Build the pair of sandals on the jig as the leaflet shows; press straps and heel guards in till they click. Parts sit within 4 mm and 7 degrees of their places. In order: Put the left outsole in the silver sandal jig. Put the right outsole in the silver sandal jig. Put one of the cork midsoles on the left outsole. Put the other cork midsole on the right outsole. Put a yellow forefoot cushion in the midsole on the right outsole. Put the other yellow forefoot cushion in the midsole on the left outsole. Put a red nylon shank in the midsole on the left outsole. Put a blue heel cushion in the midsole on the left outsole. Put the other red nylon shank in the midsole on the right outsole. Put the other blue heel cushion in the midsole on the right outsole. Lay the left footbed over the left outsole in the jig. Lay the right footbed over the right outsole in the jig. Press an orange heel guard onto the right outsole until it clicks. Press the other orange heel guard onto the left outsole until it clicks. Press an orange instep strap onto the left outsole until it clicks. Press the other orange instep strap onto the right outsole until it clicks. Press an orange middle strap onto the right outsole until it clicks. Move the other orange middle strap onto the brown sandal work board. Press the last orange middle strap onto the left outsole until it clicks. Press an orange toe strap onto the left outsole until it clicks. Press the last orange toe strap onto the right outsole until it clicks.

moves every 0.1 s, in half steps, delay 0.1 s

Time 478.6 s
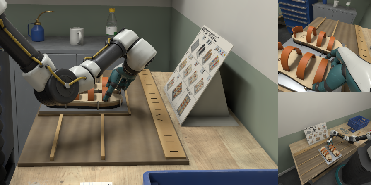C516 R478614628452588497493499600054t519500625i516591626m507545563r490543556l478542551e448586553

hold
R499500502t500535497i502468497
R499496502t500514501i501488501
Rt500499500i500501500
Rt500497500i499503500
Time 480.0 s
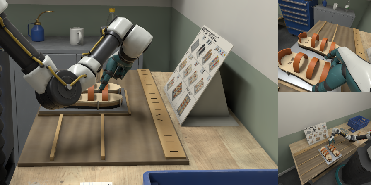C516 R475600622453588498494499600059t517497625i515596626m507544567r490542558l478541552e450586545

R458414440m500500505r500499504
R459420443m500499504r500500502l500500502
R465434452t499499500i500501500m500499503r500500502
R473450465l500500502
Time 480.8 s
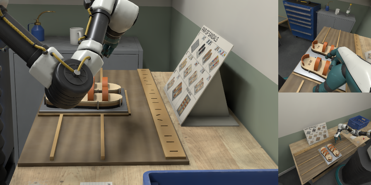C516 R465581607452588498493499600061t515495624i515598626m507543574r490540565l478540559e461574519

Rl500499501
hold
hold
hold
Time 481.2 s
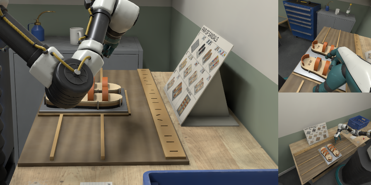C516 R465581607452588498493499600061t515495624i515598626m507543574r490540566l478539560e461574519

hold
hold
hold
hold
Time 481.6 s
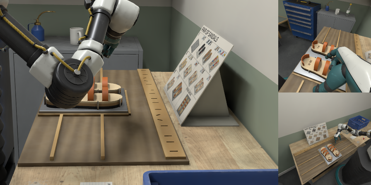C516 R465581607452588498493499600061t515495624i515598626m507543574r490540566l478539560e461574519

hold
hold
hold
hold
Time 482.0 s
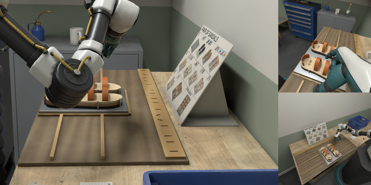C516 R465581607452588498493499600061t515495624i515598626m507543574r490540566l478539560e461574519

done
